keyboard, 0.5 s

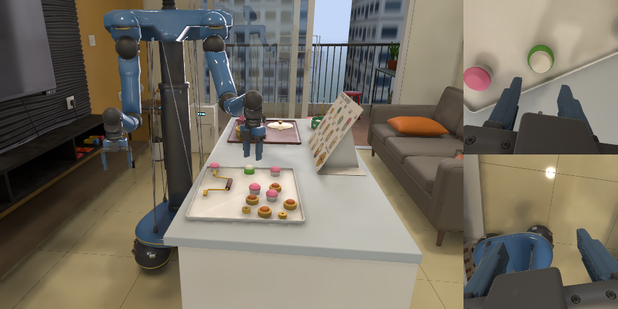R -506 554 1412, 1 100 -5, -98 0 -18, 94. L 80 471 1304, 1 100 -1, -74 1 67, 51. Base. Camera 1361, 0 34 94, 100 1 0

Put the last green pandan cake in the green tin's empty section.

L> a14 s20 i1 e2
